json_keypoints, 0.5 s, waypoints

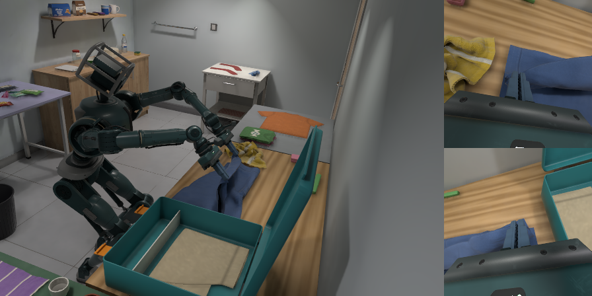R 663 -363 983, 68 -17 -71, -25 -97 -1, 3. L 692 43 884, 67 -19 -71, -27 -96 1, 3. Base. Camera 694 -1450 1646, -4 89 -45, 99 9 9
{"right": {"points": [581.2, -342.2, 1068.4, 666.3, -351.7, 983.5, 660.4, -374.0, 983.3]}, "left": {"points": [611.6, 66.1, 969.5, 689.3, 32.1, 883.8, 695.5, 54.4, 883.6]}, "base": [0.0, 0.0, 0.000]}

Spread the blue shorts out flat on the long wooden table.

{"right": {"points": [566.3, -338.6, 1065.1, 652.7, -347.2, 981.3, 646.3, -371.6, 981.0]}, "left": {"points": [609.0, 66.4, 967.2, 688.1, 33.6, 882.5, 693.5, 53.1, 882.4]}, "base": [-0.5, 0.1, 0.000]}
